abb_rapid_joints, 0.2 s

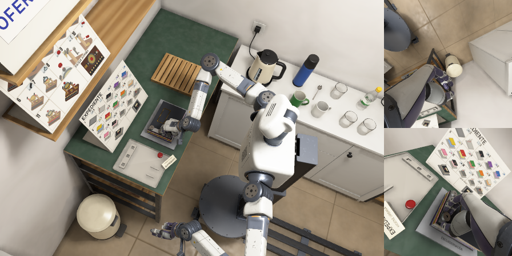R joints 86 36 -113 119 36 -80 108, 502 -127 90, 1 -3 -100, 98 -21 2, 26, tips 14 26 124, 24 68 125, 6 67 125, -10 43 56, -22 42 51. L joints 44 95 -70 131 46 -43 -125, 463 403 160, 95 -3 -31, 31 1 95, 10, tips 15 -34 124, 24 -59 125, 7 -60 125, -10 -40 66, -21 -39 59. Torso joints 778. Camera 398 645 1703, -1 -46 -89, -98 -17 10
T_ROB_R: MoveAbsJ [85.8,36.0,-112.9,118.5,36.2,-80.1,107.9], vmax, fine, tool0;
T_ROB_R: g_MoveTo 26.3;
T_ROB_R: Set_thumb [14.1,26.4,123.8];
T_ROB_R: Set_index [24.2,68.2,124.9];
T_ROB_R: Set_middle [5.6,67.2,124.9];
T_ROB_R: Set_ring [-10.1,43.2,55.9];
T_ROB_R: Set_little [-21.8,41.9,51.0];
T_ROB_L: MoveAbsJ [44.4,95.1,-69.9,130.6,45.9,-42.8,-124.5], vmax, fine, tool0;
T_ROB_L: g_MoveTo 9.9;
T_ROB_L: Set_thumb [15.2,-34.4,124.4];
T_ROB_L: Set_index [23.5,-59.1,125.1];
T_ROB_L: Set_middle [6.6,-59.6,125.1];
T_ROB_L: Set_ring [-10.0,-40.3,65.6];
T_ROB_L: Set_little [-21.2,-38.9,59.3];
Set_torso [777.9];

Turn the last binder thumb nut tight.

T_ROB_R: MoveAbsJ [90.9,43.7,-118.9,119.9,33.1,-55.4,83.9], vmax, fine, tool0;
T_ROB_R: g_MoveTo 29.3;
T_ROB_R: Set_thumb [14.7,24.5,123.7];
T_ROB_R: Set_index [24.3,68.5,124.9];
T_ROB_R: Set_middle [5.7,69.3,124.9];
T_ROB_R: Set_ring [-10.1,41.6,59.0];
T_ROB_R: Set_little [-20.9,39.4,54.5];
T_ROB_L: MoveAbsJ [44.5,95.2,-69.7,130.6,46.3,-43.0,-124.8], vmax, fine, tool0;
T_ROB_L: g_MoveTo 9.8;
T_ROB_L: Set_index [23.5,-58.9,125.1];
T_ROB_L: Set_middle [6.5,-60.4,125.2];
T_ROB_L: Set_ring [-10.1,-40.2,65.4];
T_ROB_L: Set_little [-20.9,-38.9,59.4];
Set_torso [776.1];
